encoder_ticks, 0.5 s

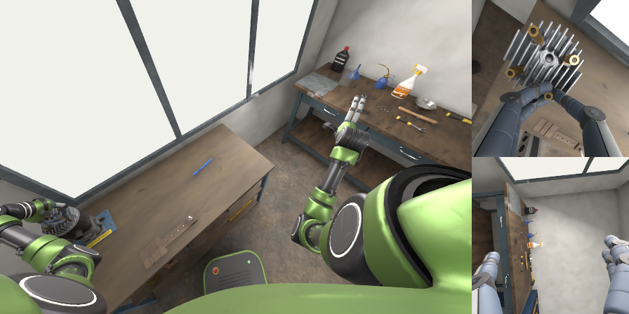R joints 40 10 121 0 -80 0, 548 -612 536, 77 -64 0, 0 0 100, 126, tips 0 -87 139, 12 86 140, -12 85 140. L joints 57 33 66 39 -92 93, 466 690 271, 4 8 -100, 85 -53 -1, 0, tips 0 10 145, 12 -6 145, -12 -9 146. Torso joints 834. Base. Camera 105 -14 1029, 56 -13 -82, -22 -98 0
2507,2158,3424,2052,1133,2044,126,0,-87,139,12,86,140,-12,85,140,2697,2421,2799,2494,1001,3107,0,0,10,145,12,-6,145,-12,-9,146,834,0,0,2048

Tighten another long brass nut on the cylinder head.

2508,2158,3425,2053,1132,2044,126,0,-87,139,12,87,139,-12,86,139,2670,2439,2783,2350,782,2586,0,0,-11,134,12,7,139,-12,7,139,834,0,0,2048
